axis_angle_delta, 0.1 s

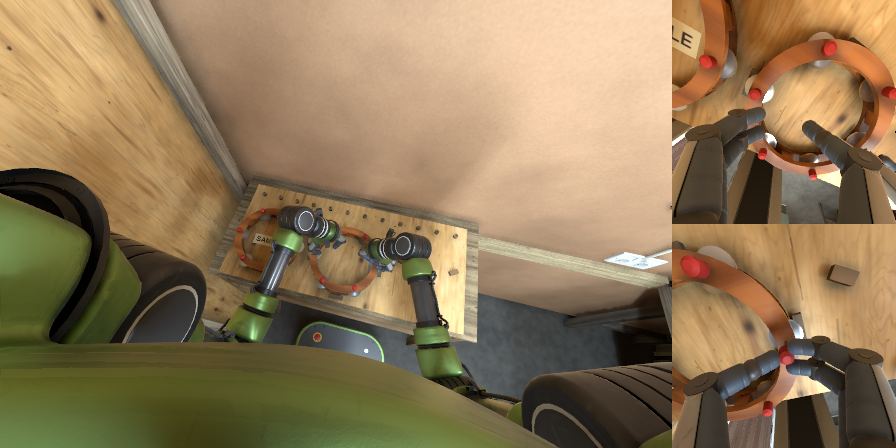R 396 -46 74, 0 0 -100, -18 -98 0, 5, tips 0 -12 130, 12 12 131, -12 9 131. L 396 124 118, 0 0 -100, 41 -91 0, 40, tips 0 29 145, 12 -28 146, -12 -28 146. Base. Camera 93 16 941, 43 11 -90, 24 -97 0

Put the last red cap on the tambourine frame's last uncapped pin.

right position: 0.0 -0.1 -0.5; gripper: 0.0; thumb: 0.0 0.3 -0.1; index: 0.0 -0.4 -0.3; middle: 0.0 -0.1 0.0
left position: 0.0 0.0 0.0; gripper: 4.0; thumb: 0.0 0.1 0.0; index: 0.0 0.0 0.0; middle: 0.0 0.0 0.0
base: 0.0 0.0 0.0
